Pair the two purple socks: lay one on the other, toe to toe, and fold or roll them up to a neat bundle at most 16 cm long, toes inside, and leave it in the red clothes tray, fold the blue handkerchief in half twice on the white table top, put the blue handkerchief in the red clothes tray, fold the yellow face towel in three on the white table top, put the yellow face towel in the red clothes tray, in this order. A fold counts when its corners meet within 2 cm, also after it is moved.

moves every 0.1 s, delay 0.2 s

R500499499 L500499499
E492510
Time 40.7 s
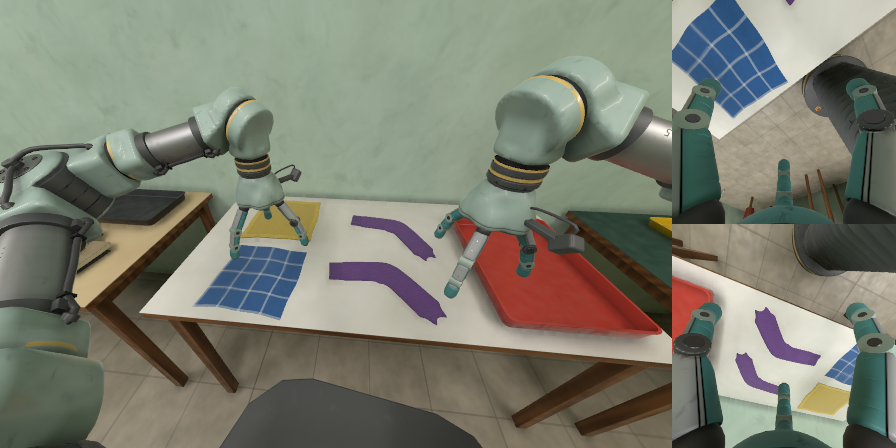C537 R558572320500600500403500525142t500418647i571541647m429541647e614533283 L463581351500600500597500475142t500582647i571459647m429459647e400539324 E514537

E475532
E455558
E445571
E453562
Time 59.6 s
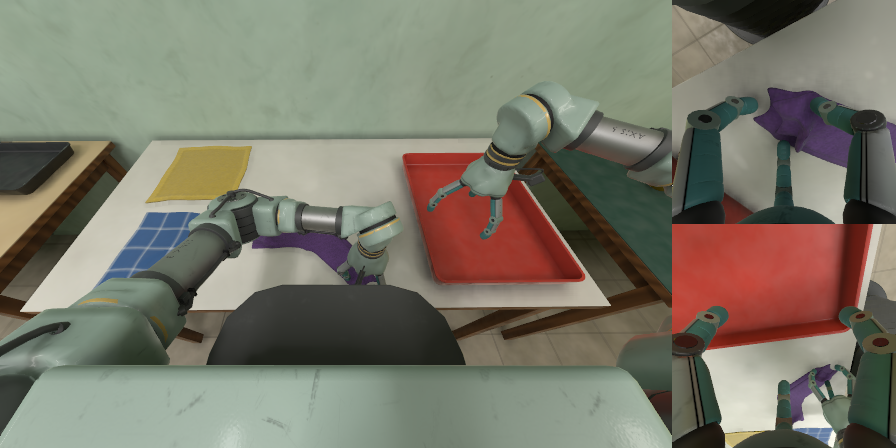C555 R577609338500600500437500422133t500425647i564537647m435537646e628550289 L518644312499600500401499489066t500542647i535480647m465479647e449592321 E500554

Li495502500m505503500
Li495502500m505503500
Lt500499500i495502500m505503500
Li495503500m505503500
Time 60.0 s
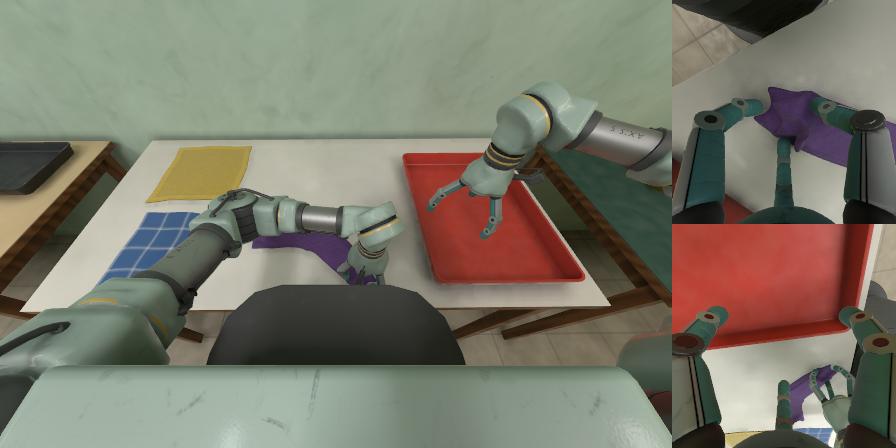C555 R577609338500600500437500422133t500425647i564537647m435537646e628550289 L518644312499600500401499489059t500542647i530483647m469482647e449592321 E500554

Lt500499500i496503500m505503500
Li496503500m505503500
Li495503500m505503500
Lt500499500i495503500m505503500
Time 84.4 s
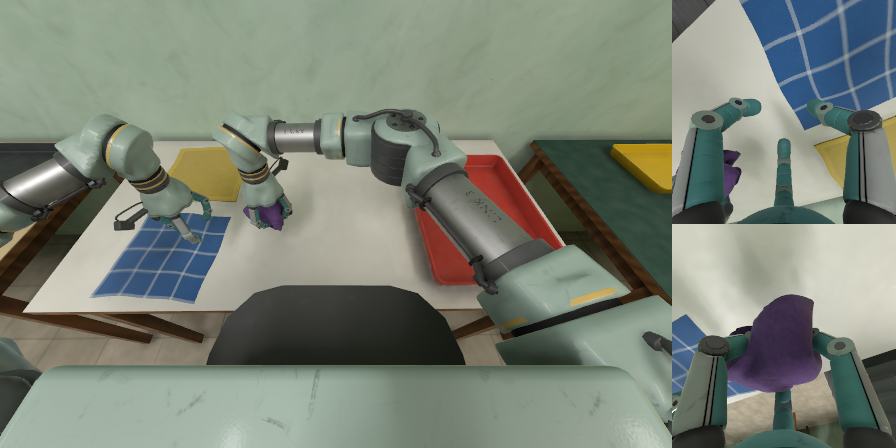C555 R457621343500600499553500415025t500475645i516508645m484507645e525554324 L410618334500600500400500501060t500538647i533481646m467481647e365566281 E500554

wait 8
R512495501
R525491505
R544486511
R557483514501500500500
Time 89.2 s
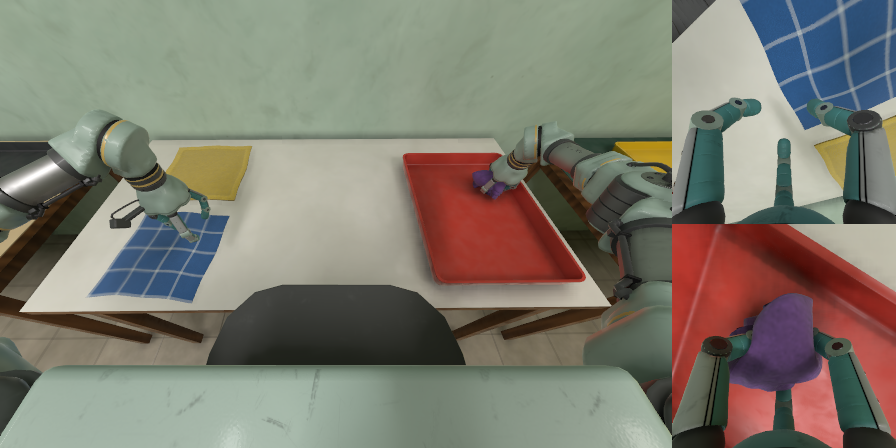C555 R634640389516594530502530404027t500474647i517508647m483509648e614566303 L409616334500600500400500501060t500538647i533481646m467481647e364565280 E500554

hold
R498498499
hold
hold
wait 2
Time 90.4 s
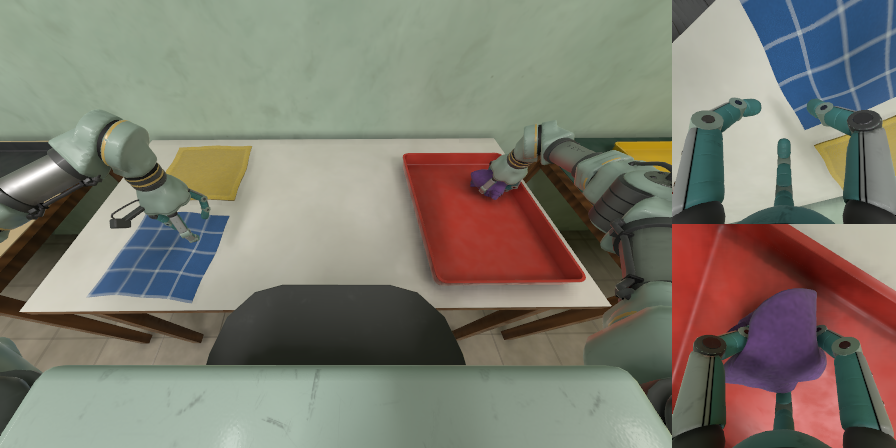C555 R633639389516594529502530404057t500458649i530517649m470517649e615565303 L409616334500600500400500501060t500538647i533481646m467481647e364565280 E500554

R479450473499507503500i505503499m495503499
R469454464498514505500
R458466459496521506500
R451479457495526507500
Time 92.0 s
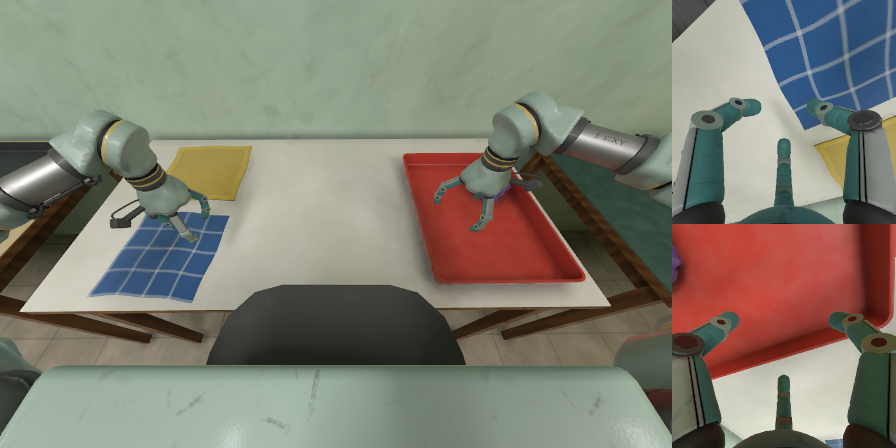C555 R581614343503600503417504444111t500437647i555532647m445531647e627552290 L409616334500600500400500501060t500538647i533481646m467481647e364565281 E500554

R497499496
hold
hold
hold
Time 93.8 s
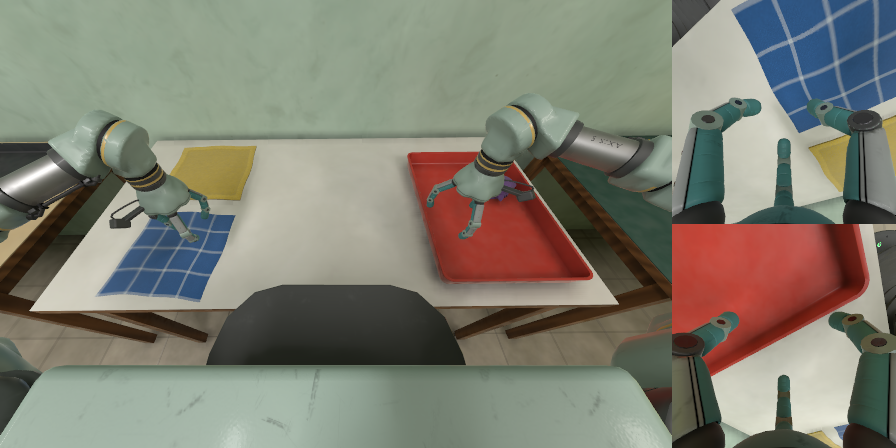C555 R575613339500600500411500454111t500437647i555532647m445531647e624553290 L409616334499600500400499501060t500538647i533481646m467481647e360565280 E500554

B491557501
B490562501
B490566501
B490570501
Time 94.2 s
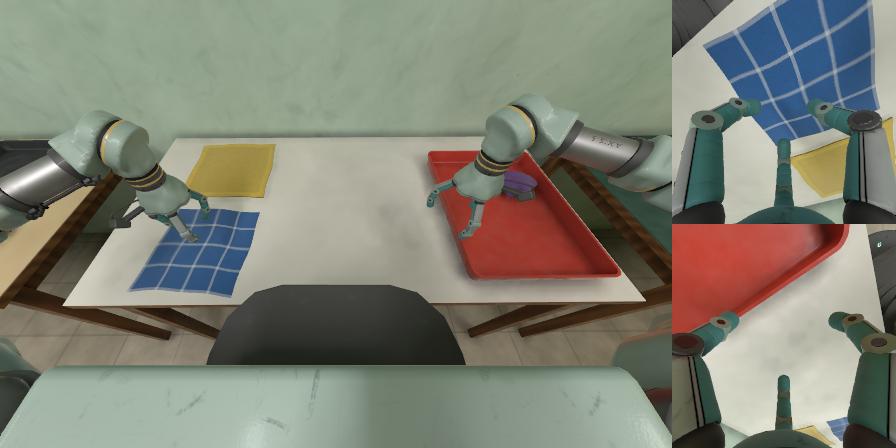C555 R576613339500600500411500454111t500437647i555532647m445531647e623553290 L409616333500600500400500501060t500538647i533481646m467481647e360565280 E500554

B489572501
B489573501
B489573501
B490573501
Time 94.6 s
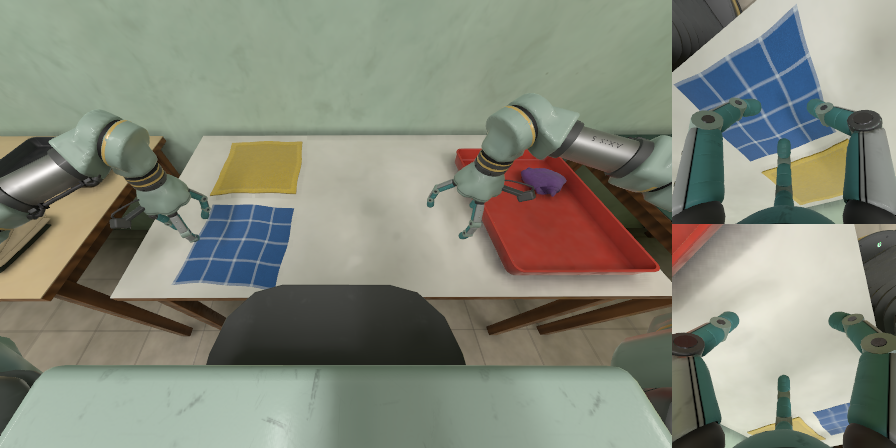C555 R576613339500600500411500454111t500437647i555532647m445531647e627554290 L409616334500600500400500501060t500538647i533481646m467481647e364565281 E500554

B490571501
B490567501
B490563501
B491558501
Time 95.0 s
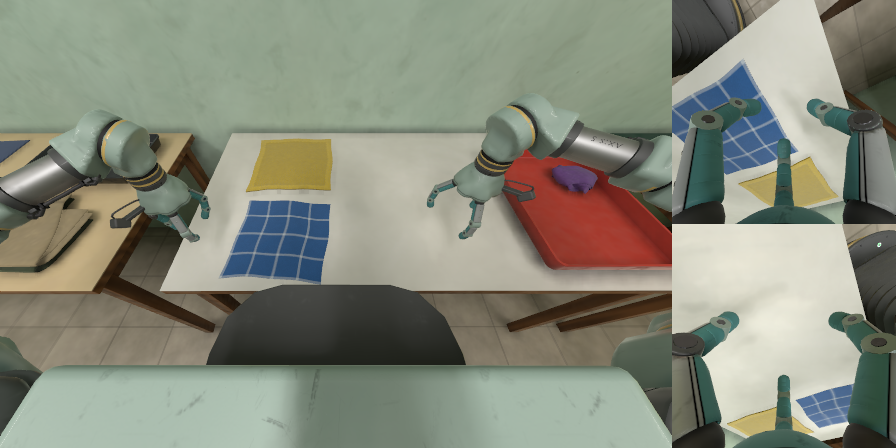C555 R576613339500600500411500454111t500437647i555532647m445531647e624554290 L410616334500600500400500501060t500538647i533481646m467481647e361565280 E500554

B492553501
B493546501
B495539501
B496531500
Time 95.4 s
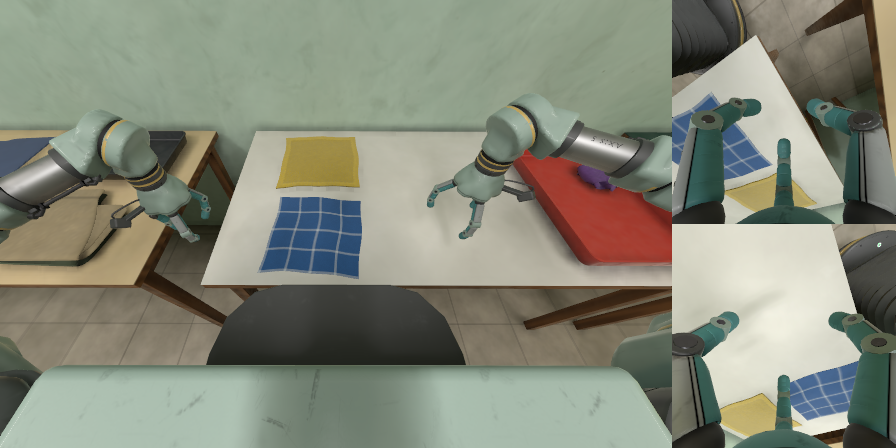C555 R576613339500600500411500454111t500437647i555532647m445531647e626554290 L410616334500600500400500501060t500538647i533481646m467481647e363565281 E500554

B497522500
B498513500
B499505501
hold
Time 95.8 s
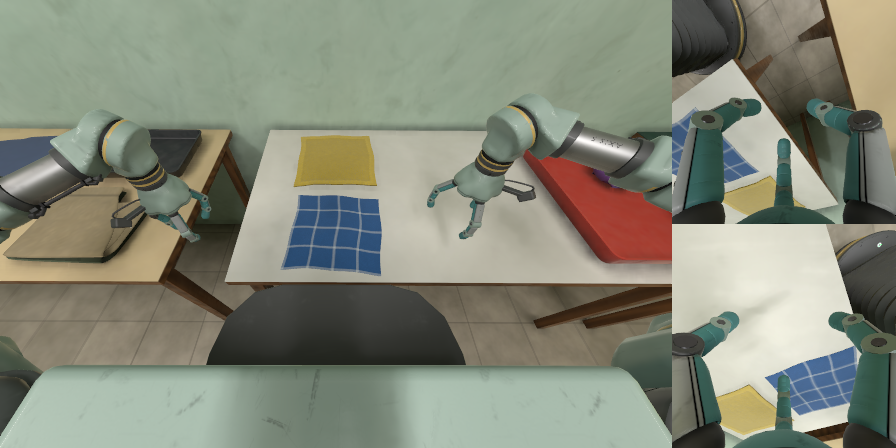C555 R577613339500600500411500454111t500437647i555532647m445531647e628554290 L410616334500600500400500501060t500538647i533481646m467481647e365565281 E500554

hold
hold
hold
hold
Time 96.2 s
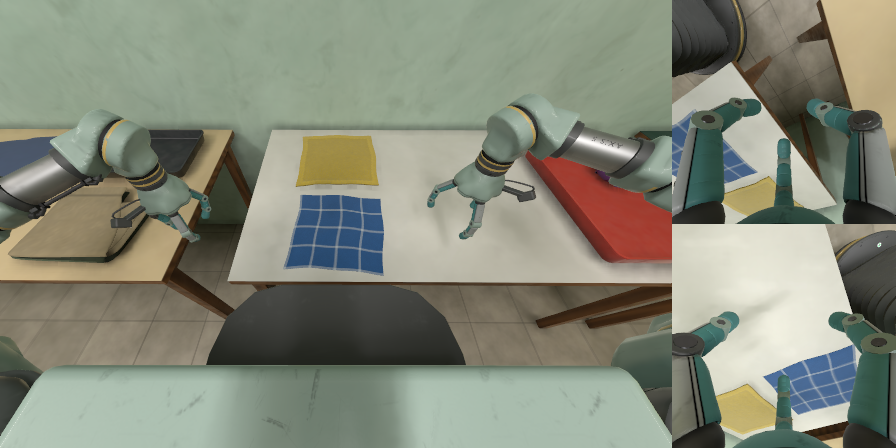C555 R576613339500600500411500454111t500437647i555532647m445531647e627554290 L410616334500600500400500501060t500538647i533481646m467481647e364565281 E500554

hold
hold
hold
R495503500500503500500t500506500i496497500m504498500 L510502502
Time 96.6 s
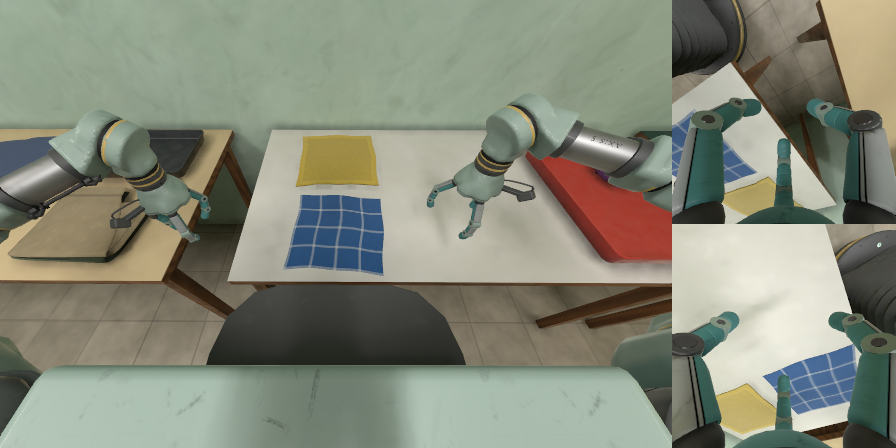C555 R576613339500600500411500454111t500437647i555532647m445531647e627553291 L410616334500600500400500501060t500538647i533481646m467481647e364565281 E500554

R488507501500506500500t500513500i490494500m510494500 L520506506500501500500
R478514503500510500500i490494500m510494500 L536512511500502500500
R470518505500514500500i489494500m510494500 L548516516500502500500
R465522505500517500500t500503500i489494500m510494500 L557519518500502500500
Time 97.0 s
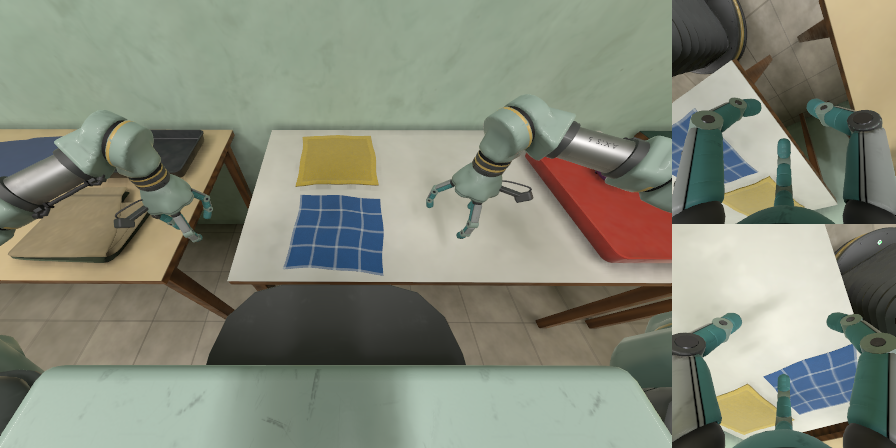C555 R574615340500600500410500457096t500445647i549528647m451528647e625555293 L413617335500600500400500501060t500538647i533481646m467481647e367567285 E500554

R462523505500518500500t500503500i490494500m510494500 L561520519500502500500
R462524505501519500500t500505500i491495500m510495500 L562521519500503500500
R461524505501518500500t500510500i496498500m505498500 L562521519501503500500
R461525505501518500500t500504500m501500500 L562521519501503500500
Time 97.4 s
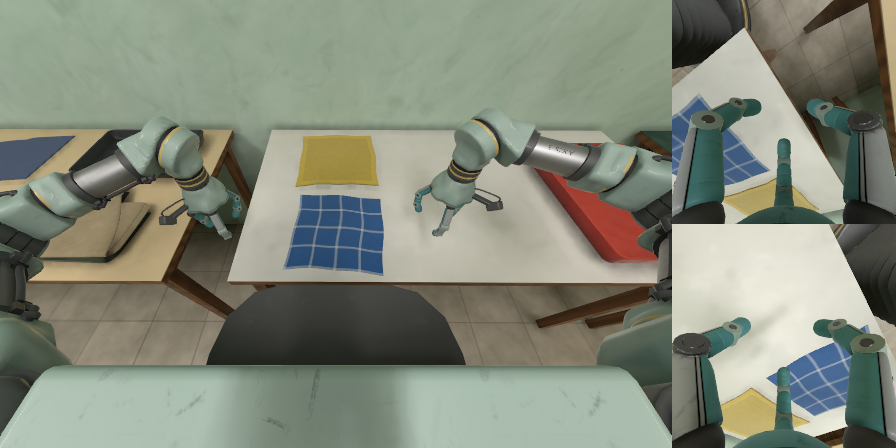C555 R564621341500600500404500472077t500450647i538522647m461522647e620560299 L428623340500600499400500504060t500538647i533481646m467481647e375572295 E500554

R459525506500518501500t500504500i494496499m506497499 L562521520501503499500e550515536
R457526506500517501500t500503500i498499500m502499500 L561523519e551511534
R456525506500515500500i498499500m503498500 L558523519501502499500
R459523505500512500500t500507499i494497499m506496499 L549521515
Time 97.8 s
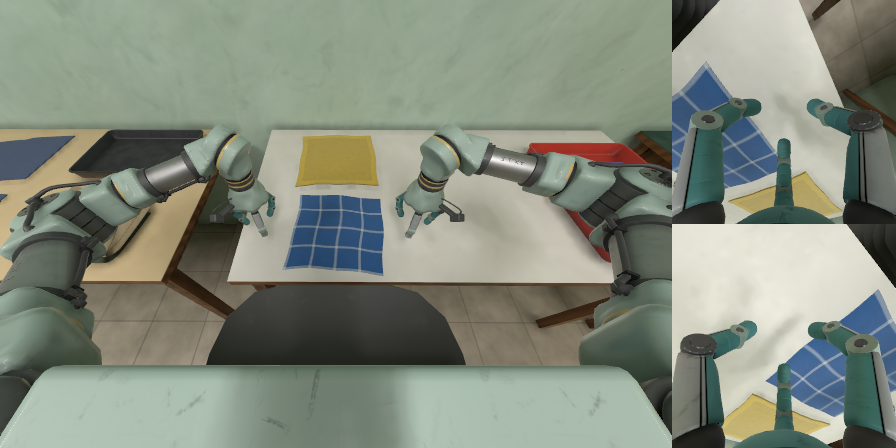C555 R551630344500600500400500492065t500457647i533519647m466520647e611567306 L449630346499600500400499507060t500538647i533481646m467481647e391578308 E500554

R466518505501509500500t500501500i499500500m501499500 L539517512501501500500e536504518
R478511502t500502500i502501500m498501500 L523510506500501500500
R489504501 L512504503
L503500500
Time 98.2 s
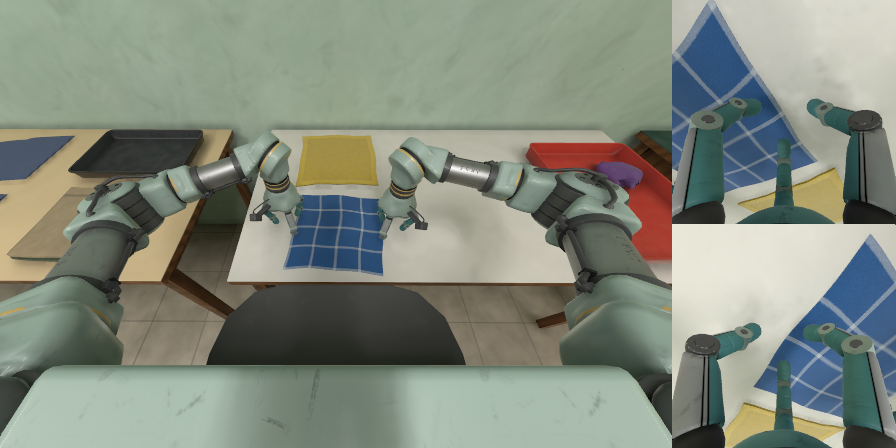C555 R538638346500600500400500508053t500463646i528517646m471516646e599575312 L466638352500600500400500509060t500538647i533481646m467481647e405581316 E500554

R500499499500500500500
hold
hold
hold
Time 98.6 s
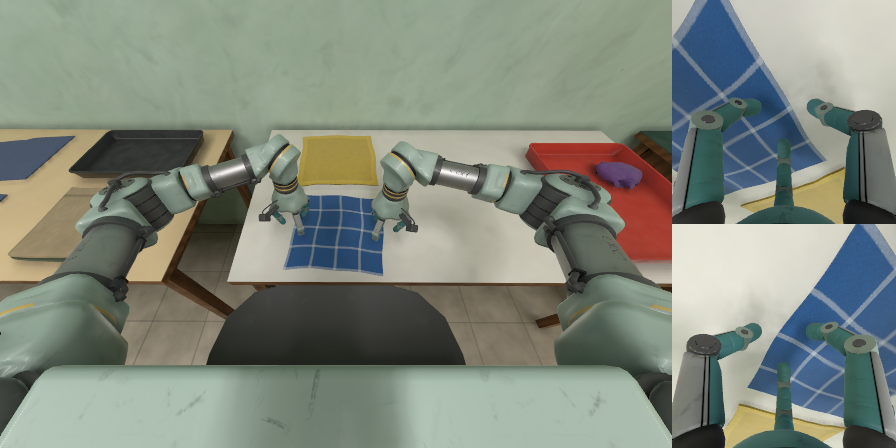C555 R535639346500600500400500510058t500463647i532519646m468519646e597576313 L469639353500600500400500509060t500538647i533481646m467481647e408580317 E500554

hold
L499499499
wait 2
R500505500t500505500i496498500m504498500 L499505500t500495500i496502500m504502500
R500511500 L498511500
R500517500t500505500i496498500m504498500 L498517500t500495500i496502500m504502500
R500517500t500505500i496498500m504498500 L499517500t500495500i496502500m504502500
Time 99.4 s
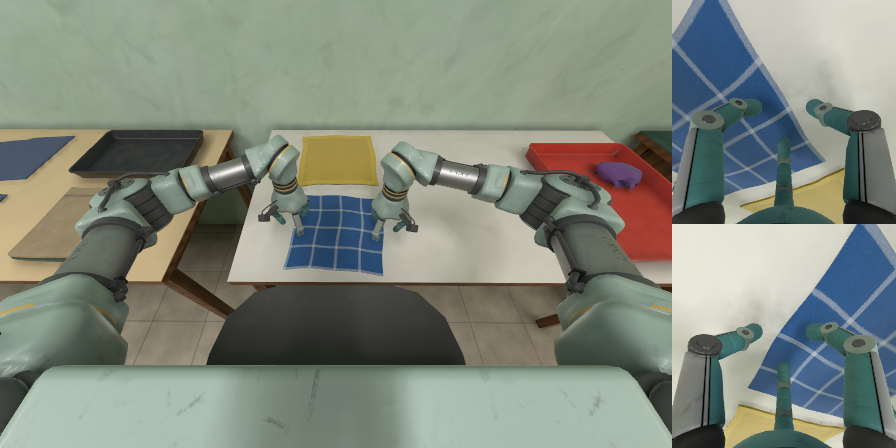C555 R535641347500600500400500510053t500466647i530517646m470517646e597577313 L468641353500600500400500509054t500534647i530482646m470483646e408581317 E500554

R500512500t500505500i496498500m504498500 L500512500t500495500i496502500m504502500
R499506500t500505500i497498500m504498500 Lt500495500i496502500m504502500
R499503499t500505500i501501500m504498500 L501503499t500495500i496502500m499500500
Rt500505500 Lt500495500
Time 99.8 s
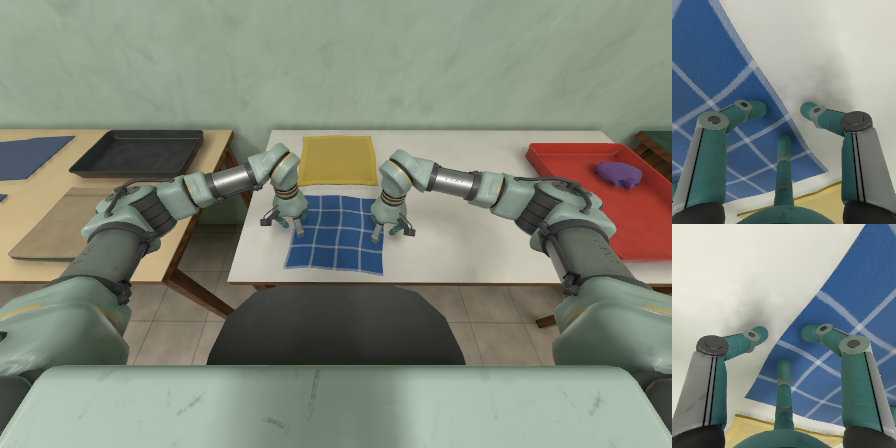C555 R535645347500600500400500510044t500471647i527515646m473515646e596579313 L468645353500600500400500510045t500529647i527484646m473484646e408584316 E500554

R499503499t500505500m504498500 L501503499t500495500i497502500
R498503499t500505500i501501501 Lt500495500i497502501
Rt500505500i501501501m503498501 L502503499t500495500i497502501
R498503499t500505500m503498501 Lt500495500i496502501
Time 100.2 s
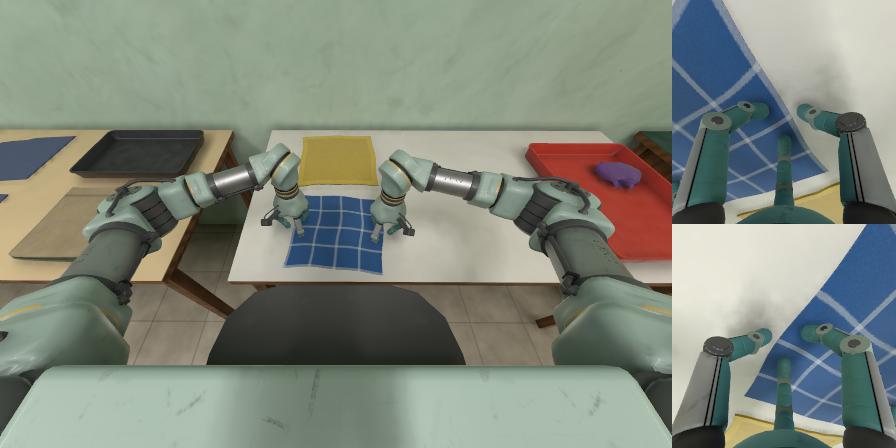C555 R535645348500600501400500510038t500477647i528515646m477514646e596580313 L469645354500600500400500509040t500524647i524486646m473485646e409584317 E500554

R498503499t500505500m504498500 L502503500t500495500i496502500
R498503498t500505500m505498500 Lt500494500i495501500
R498503498t500505500 Lt500494500i495501500
R497503498t500505500m504498500 L502503499t500494500i496502501m499499501
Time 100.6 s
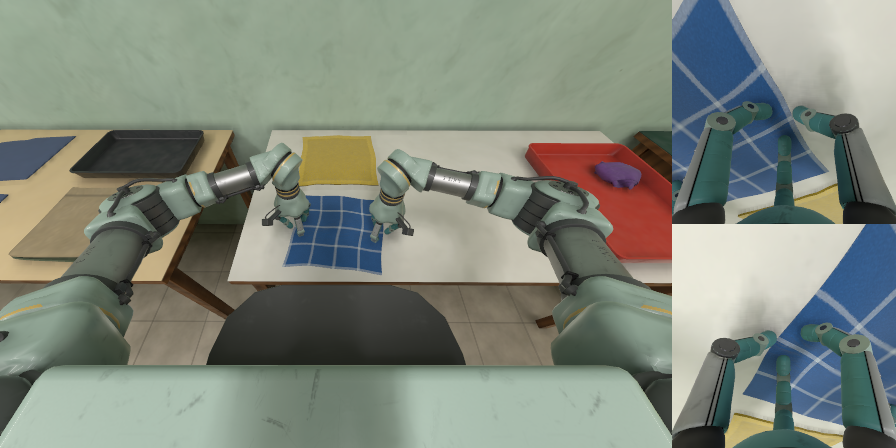C555 R534645348500600501400500510032t500483647i528514646m480511646e595580313 L469645354500600500400500509034t500519647i521489646m472485646e409584317 E500554

Rt500505500m504498500 Lt500494499i496502500
R497503498t500506500m504498501 L503503499t500494499i496502500
Rm504498500 L502502499t500495500i495501500
R497503498t500506500m505498500 Lt500496500i496501500
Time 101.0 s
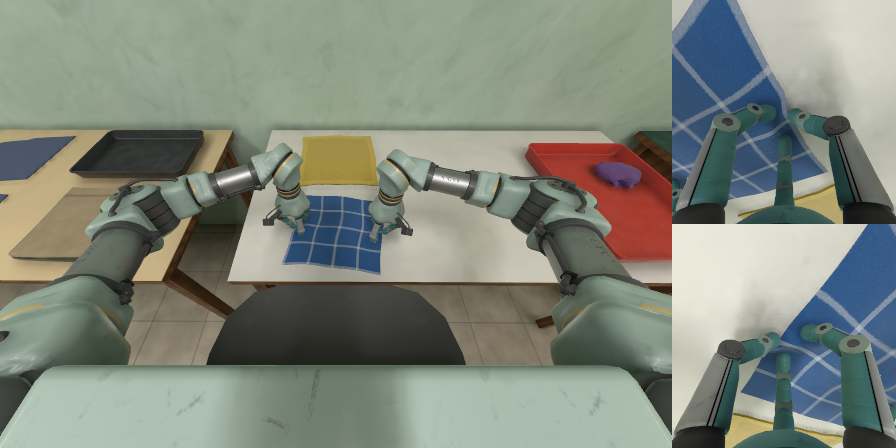C555 R534645348500600501400500510026t500488647i528515646m484509647e595580314 L470645354500600500400500509025t500512646i517492646m472486646e410584317 E500554

Rt500506500m505498500 Lt500496500i496501500
R498502498t500506499m505498500 L502502499t500495500i496501501
R498502498t500506499m505498500 Lt500495500i496501500
R497502498t500506499m505498500 L502501498t500495500i496502500
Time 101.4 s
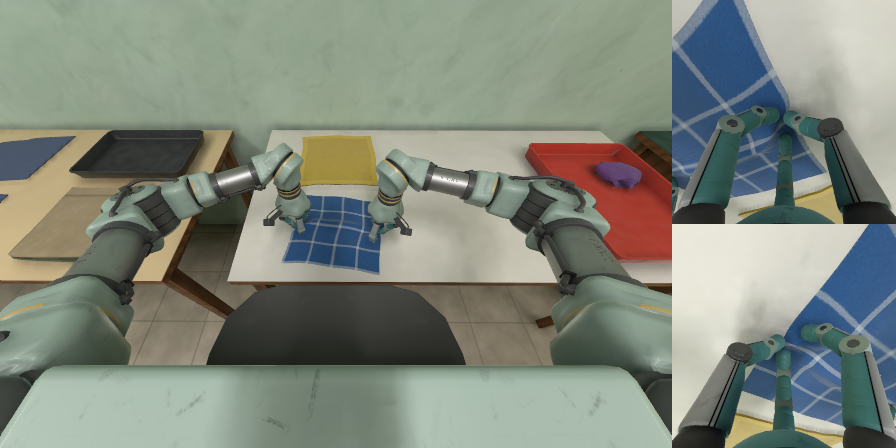C555 R533645348500600501400500510018t500494647i528515646m488506647e594580314 L470645354500600500400500509019t500507647i513493646m473486646e410584317 E500554

Rt500502499i498500500m502499499 L502501499t500495500i496502500
Rt500506496i493496498m507496496 Li496502500
Rt500510494i488493496m512494493 L502502499500500500500i495503500
Rt500511494i488493496m513493493 Li496502500
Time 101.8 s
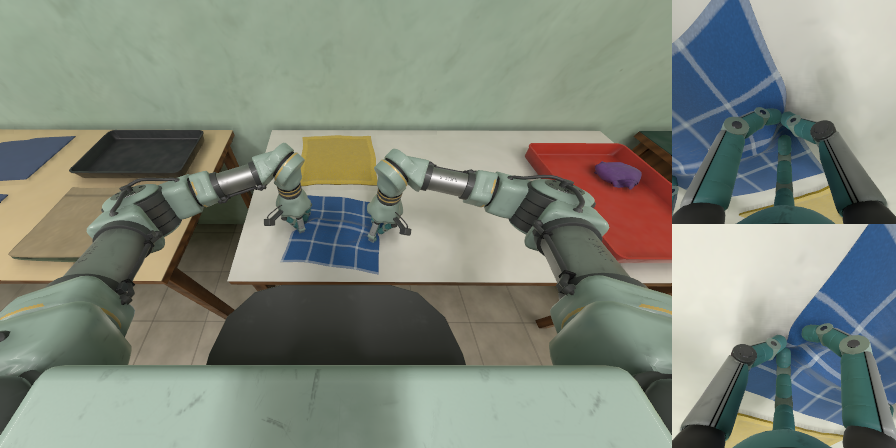C555 R533645348500600501400500510016t500495647i526515646m489506647e594580314 L471645354500600500400500509016t500504648i510494647m472484647e410584318 E500554

L501502498t500493497i494503497m506503499
Ri496498499 Lt500490495i490505494m510505497
Ri499500500 Lt500488493i488506492m513507495
Rt500510495 Li487507493
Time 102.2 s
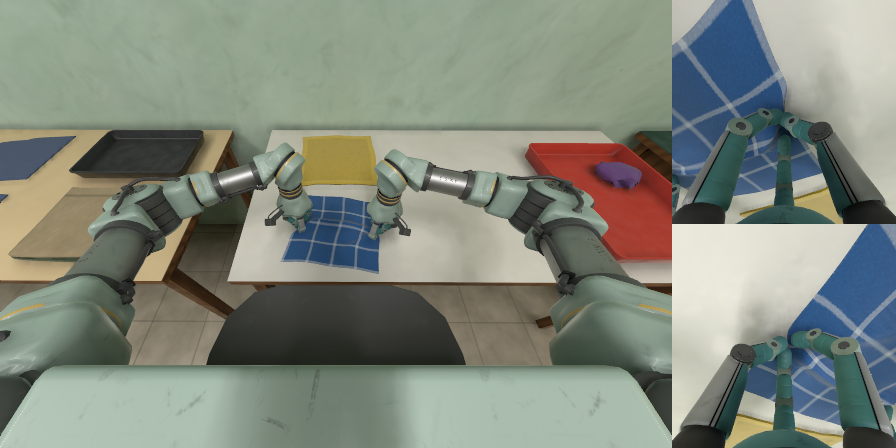C555 R533645348500600501400500510007t500496646i516509643m490506646e594580314 L471645353500600500400500509012t500502648i509496647m474485647e410584318 E500554

Lm505503498
Lt500491495
hold
R499500498t500510495
L500500499
hold
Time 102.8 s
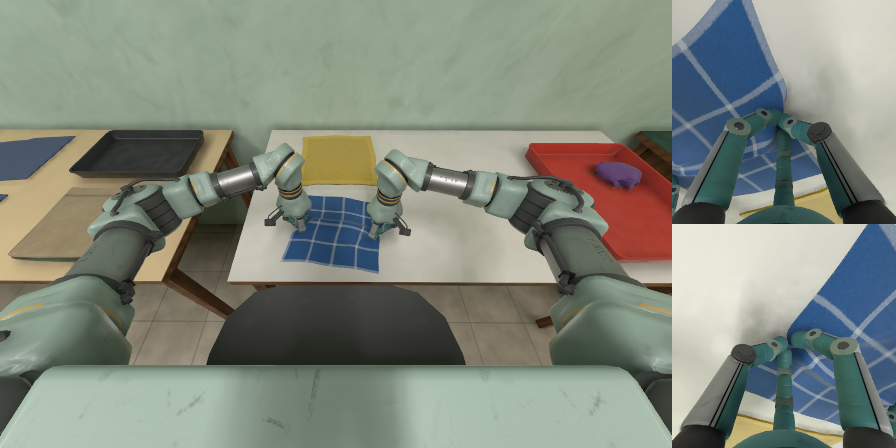C555 R533645348500600501400500510006t500496647i516509643m490507646e594580314 L471645353500600500400500509003t500500646i509494647m485491642e410584317 E500554

Rt500510495
R500500499
Ri499499500
hold
Rm513491493
hold
R500499499t500510494
hold
hold
L500499499
R500498499i499500500
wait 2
Rt500510495
R500497499 L500497499i487509492
R500490499 L500490499
R500480499 L500480499
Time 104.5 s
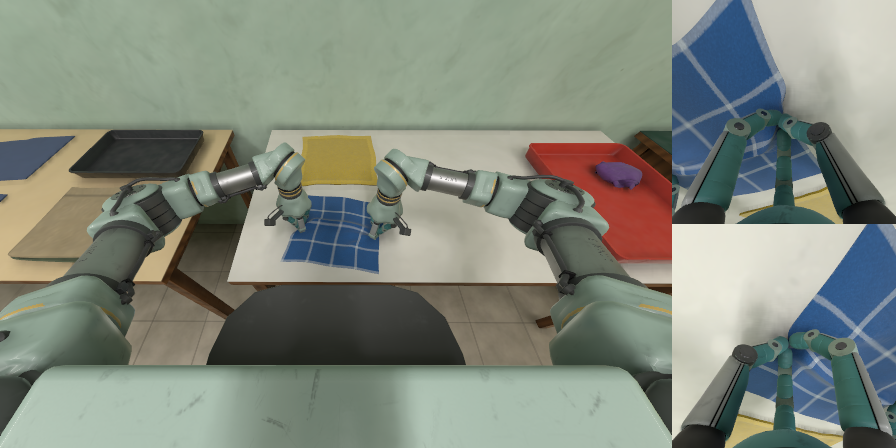C555 R533644347500600500400500510005t500497647i514508643m490507647e594579314 L471644353500600500400500509003t500500646i509494647m485491642e410584317 E500554

R500465499t500511495 L500465499
R499452499m514490493 L500452499
R500442499 L500441499
R500437498t500511494i499499499 L500437499
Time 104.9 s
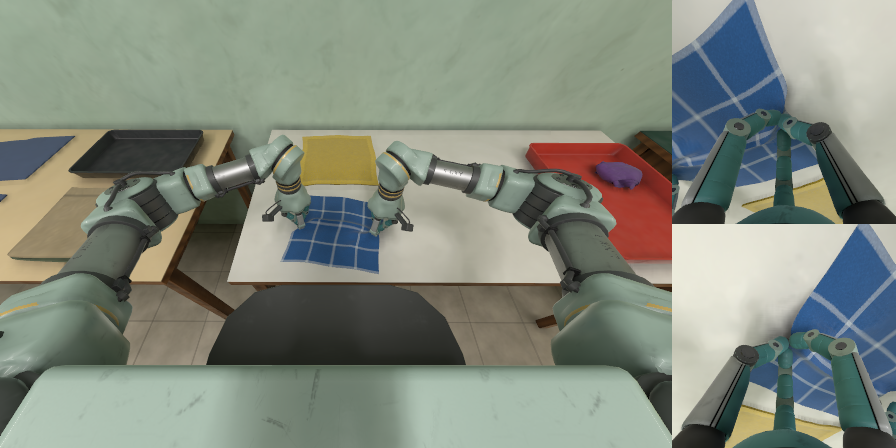C555 R533638347500600500400500510005t500498647i514508643m490508647e595577314 L471638353500600500400500509003t500499646i509494647m485491642e410581318 E500554

R500436499m515489492 L500436499t500496495
R500438499 L500438499
R499448499i499500500 L500448498t500501499i494505497m494496503
R499460498 L500460498t500500499i495503497
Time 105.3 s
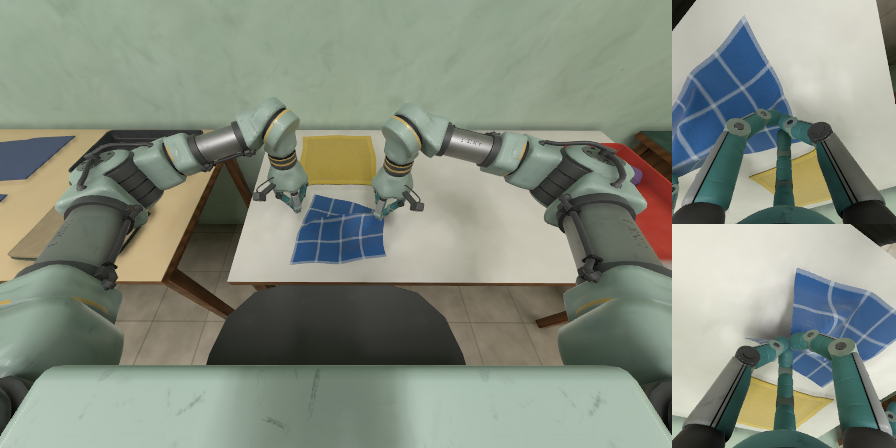C555 R533618347500600500400500510004t500498648i513507642m491508648e596565316 L471618353500600500400500509003t500500646i509494647m485491642e409569321 E500554

R499476498 L500476498t500503501i496502500m498499504
R500488499 L500487499m500500502
Lm502501501
Lm504502500
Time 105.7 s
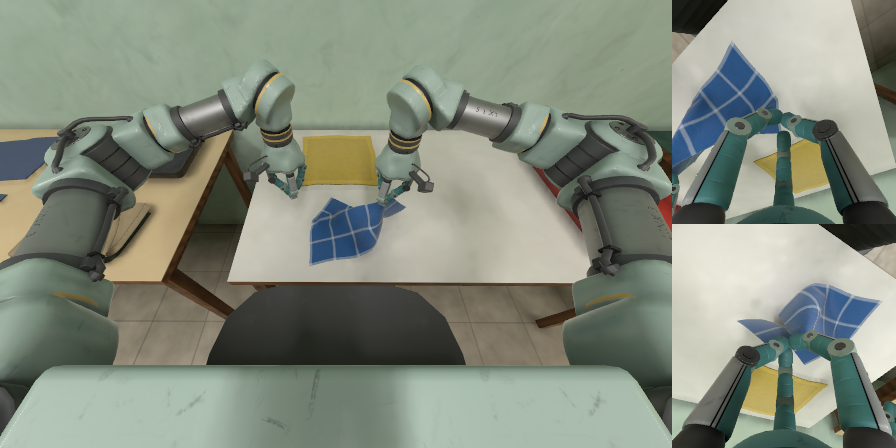C555 R532606347500600500400500510003t500498648i513507642m491508648e596555318 L471606353500600500400500509009t500504646i509495648m480488646e409559322 E500554

Lm504502500
Lm504503500
Lm504503500
Lm504503500
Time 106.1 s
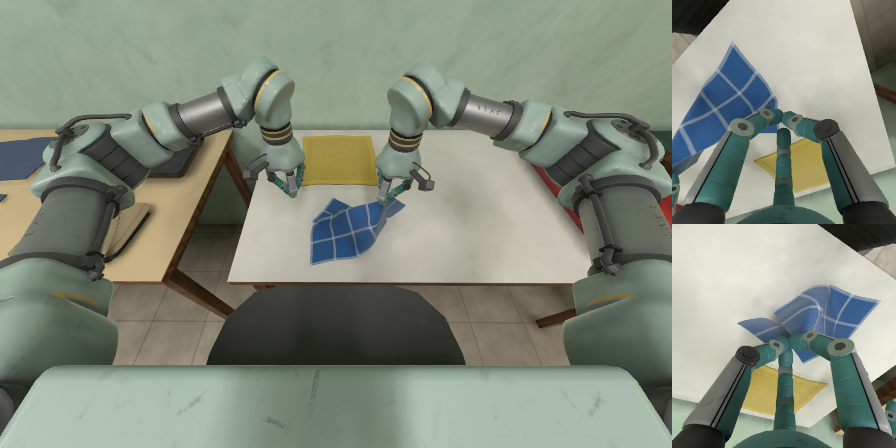C555 R533605347500600500400500510003t500498648i513507642m491508648e596555317 L471605353500600500400500509006t500506647i509496648m485491647e409558322 E500554

Lm504502500
Lm504502500
Lm504502500
Lm504503500
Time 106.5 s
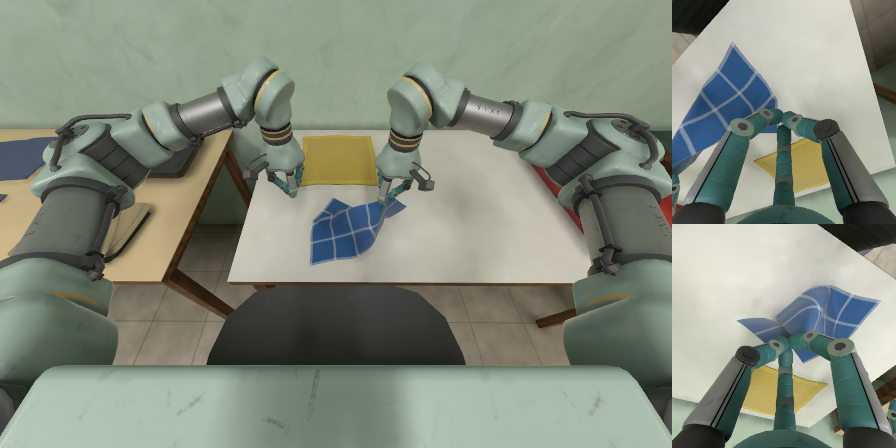C555 R533605347500600500400500510003t500498648i513507642m491508648e596555318 L471605353500600500400500509003t500506647i509496648m488493647e409558322 E500554

Lm505503500
Lm505503500
Li496501498m502501499
Lt500496498i492503496m505503497
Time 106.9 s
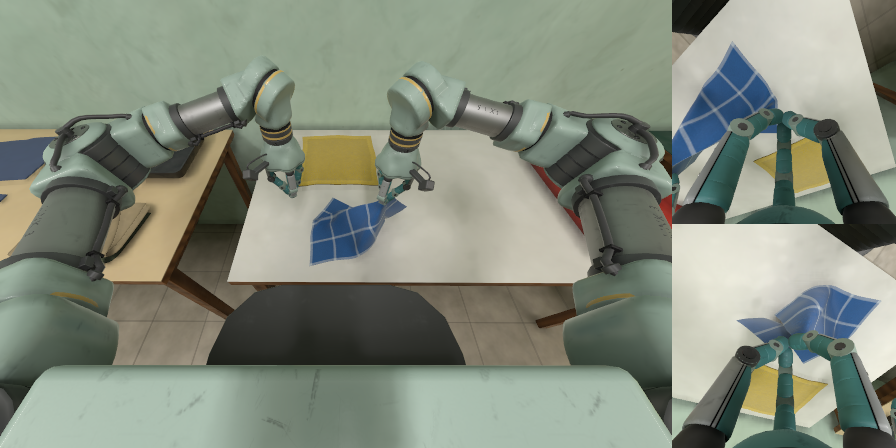C555 R533605347500600500400500510003t500498648i513507642m491508648e596555317 L471605353500600500400500509001t500506647i509496648m492495648e409558322 E500554

Lm505503496
hold
L502502499t500499498i495502497m503502497
R500500499 L505509500t500512500i507495499m492496500
R500503499 L510521500t500523501i521487500m480488501
R500506499 L516534501t500525500i526484500m476486501
R500508499 L521544502t500522500
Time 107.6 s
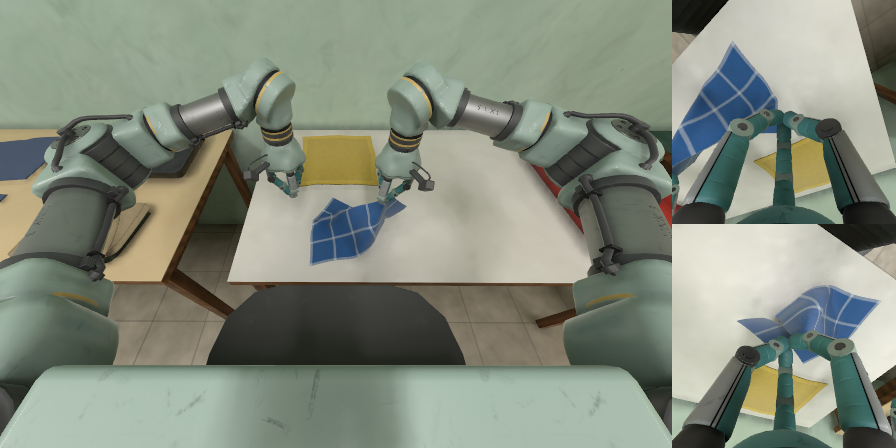C555 R533605347500600500400500510003t500498648i513507642m491508648e596555318 L471606353500600500400500509002t500508646i508496647m492495646e409559323 E500554

R500509499 L524550503t500513499i511494499
R500509499 L523551502
R500508498 L519548501t500501500i500500499
R500507498 L514543500
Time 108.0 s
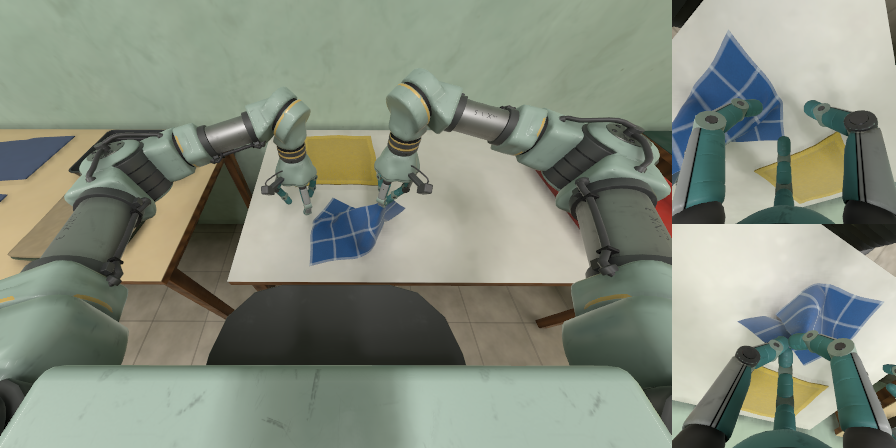C555 R533608347500600500400500510003t500498648i513507642m491508648e596557317 L478621354500600500400500509058t500537647i533481647m469482647e416570324 E500554

R499505498 L507535500
R499503499 L504526499
R499501499 L501514499
hold
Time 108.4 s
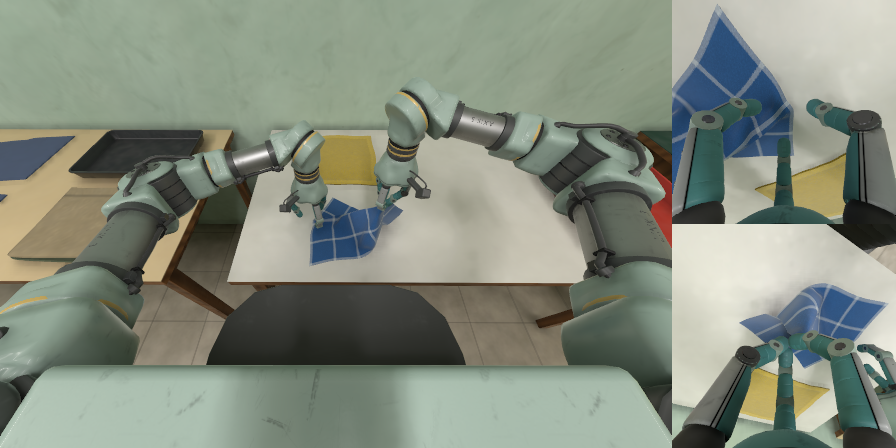C555 R533611347500600500400500510003t500498648i513507642m491508648e596558317 L483634354500600500400500509059t500537647i532481646m468481647e420577323 E500554

hold
hold
hold
hold
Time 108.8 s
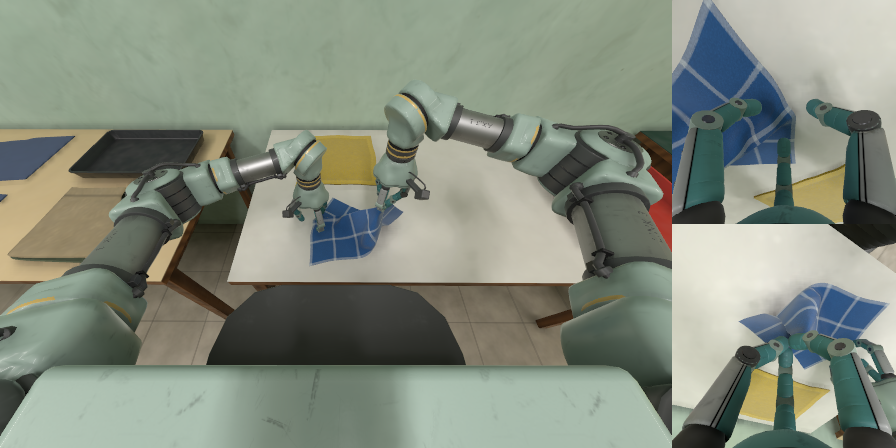C555 R532612347500600500400500510003t500498648i513507642m491508648e596559317 L483638354500600500400500509059t500537647i532481646m468481647e420579322 E500554

hold
hold
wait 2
L499506499t500495500i496502500m505503499
L499513499
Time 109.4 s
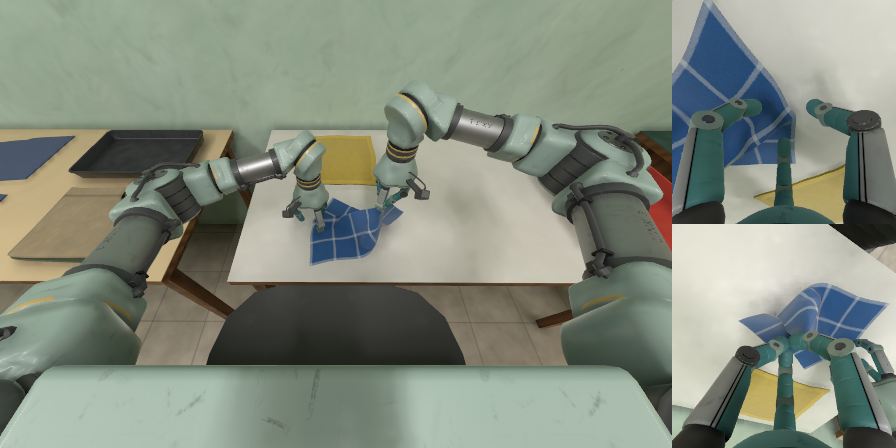C555 R532612347500600500400500510003t500498648i513507642m491508648e596559317 L483638354500600500400500509059t500537647i532481646m468481647e420579322 E500554

L499520499t500495500m505503500
L500520499t500495500i497502500m504502500
L501514499t500495500i497502500m504502500
Lt500495500i497502501m505503500
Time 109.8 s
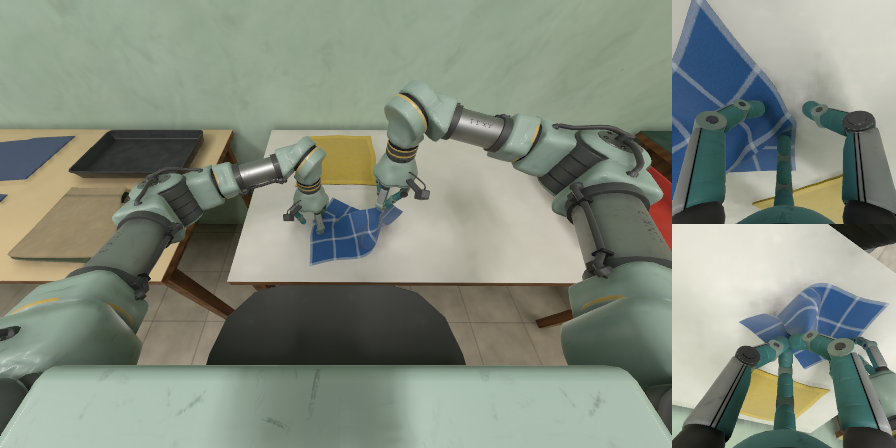C555 R532612347500600500400500510003t500498648i513507642m491508648e596559317 L483643355500600500400500509048t500531647i528483646m473484647e421583321 E500554

L501502499t500495500i497502500m500500501
L501502498t500495500i496502500m499499500
R499499499 L501502499t500495500i496502500
L501502499t500495500i496502500
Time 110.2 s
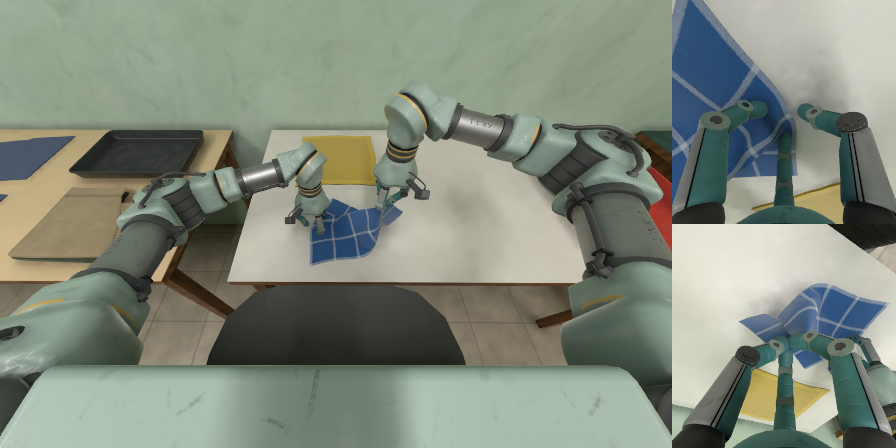C555 R532611347500600500400500510003t500498648i513507642m491508648e596559317 L483645355500600500400500509040t500526647i526485646m476487646e421584321 E500554

L501502499t500495500
L502502499t500495500i496502501
Lt500495500
L502502499t500495500i496502501
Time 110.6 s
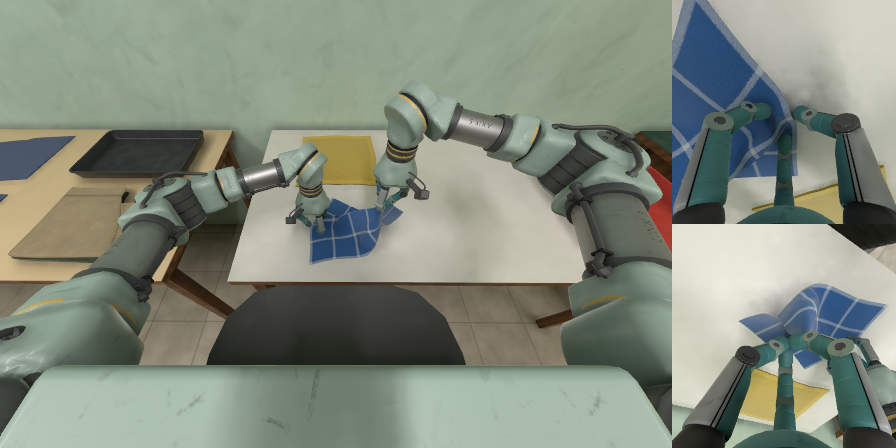C555 R532612347500600500400500510003t500498648i513507642m491508648e596559318 L484645355500600500400500509034t500521647i523487646m475486646e422584321 E500554

Lt500495500i495501500
L501502500t500495500i495501500
L501502499t500495500i495501500
L502502499t500494500i495501500
